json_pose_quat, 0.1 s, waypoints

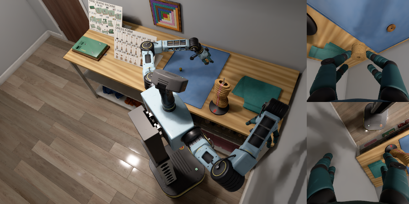R 332 -341 491, 0 0 -100, 0 100 0, 112, tips 19 -66 131, 19 66 131, -19 66 131, -19 -66 131. L 557 325 217, 47 -16 -87, 34 94 0, 26, tips 19 23 130, 19 -19 132, -19 -32 131, -19 32 131. Base. Camera -154 -520 1504, 13 51 -85, 86 -49 -16
{"right": {"position": [0.332, -0.341, 0.491], "rotation": [0.001, 0.001, -1.000, 0.000], "gripper": 0.112, "thumb": [0.019, -0.066, 0.131], "index": [0.019, 0.066, 0.131], "middle": [-0.019, 0.066, 0.131], "ring": [-0.019, -0.066, 0.131]}, "left": {"position": [0.557, 0.325, 0.217], "rotation": [0.253, 0.166, 0.952, -0.042], "gripper": 0.026, "thumb": [0.019, 0.023, 0.130], "index": [0.019, -0.019, 0.132], "middle": [-0.019, -0.032, 0.131], "ring": [-0.019, 0.032, 0.131]}, "base": [0.000, 0.000, 0.000]}

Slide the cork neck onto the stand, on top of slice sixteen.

{"right": {"position": [0.333, -0.342, 0.491], "rotation": [0.001, 0.001, -1.000, -0.001]}, "left": {"position": [0.541, 0.273, 0.270], "rotation": [0.252, 0.235, 0.937, -0.064], "gripper": 0.011, "thumb": [0.019, 0.012, 0.127], "index": [0.019, -0.004, 0.127], "ring": [-0.019, 0.033, 0.131]}, "base": [0.000, 0.001, 0.000]}
